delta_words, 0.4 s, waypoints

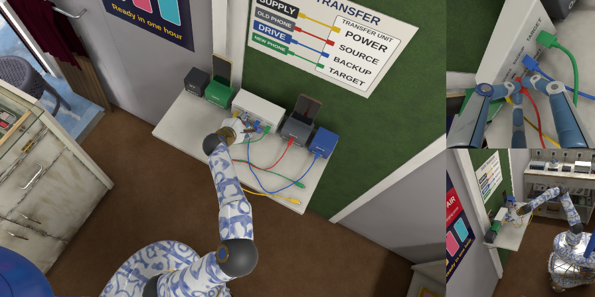R 80 1046 575, 38 64 66, -30 76 -57, 8, tips 0 -8 142, 14 2 144, -14 1 144. Base. Camera 1089, 1 91 41, 100 -1 0

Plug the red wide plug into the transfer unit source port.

R right 3 away 5 tipaway 0 close 8t500500499i487498494m512499494 B500500500
